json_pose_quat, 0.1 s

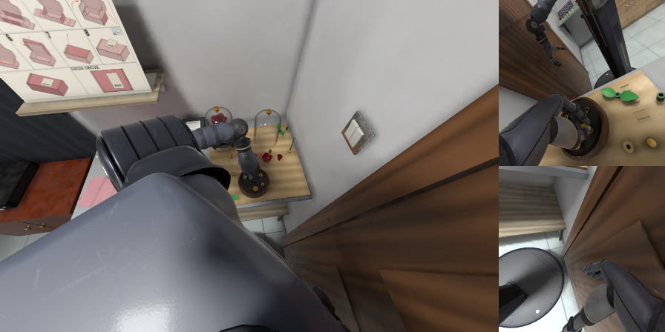R 153 -164 808, -43 0 -90, 89 15 -43, 96, tips 15 -12 123, 21 106 124, 4 106 125, -13 107 122, -28 104 102. L 293 323 873, 3 6 -100, 29 96 6, 2, tips 15 -38 124, 24 -54 126, 7 -56 125, -10 -43 56, -22 -42 51. Base. Head 51 60. Camera 92 51 1539, 31 38 -87, 77 -63 0
{"right": {"position": [0.153, -0.164, 0.808], "rotation": [0.168, -0.637, -0.738, 0.143], "gripper": 0.096, "thumb": [0.015, -0.012, 0.123], "index": [0.021, 0.106, 0.124], "middle": [0.004, 0.106, 0.125], "ring": [-0.013, 0.107, 0.122], "little": [-0.028, 0.104, 0.102]}, "left": {"position": [0.293, 0.323, 0.873], "rotation": [0.012, 0.146, 0.989, 0.030], "gripper": 0.002, "thumb": [0.015, -0.038, 0.124], "index": [0.024, -0.054, 0.126], "middle": [0.007, -0.056, 0.125], "ring": [-0.010, -0.043, 0.056], "little": [-0.022, -0.042, 0.051]}, "base": [0.000, 0.000, 0.000], "head": [0.885, 1.051]}

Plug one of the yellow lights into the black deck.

{"left": {"position": [0.293, 0.326, 0.872], "rotation": [0.007, 0.146, 0.989, -0.013], "gripper": 0.000, "thumb": [0.017, -0.048, 0.120], "index": [0.023, -0.049, 0.124], "middle": [0.006, -0.052, 0.123]}, "head": [0.883, 1.050]}
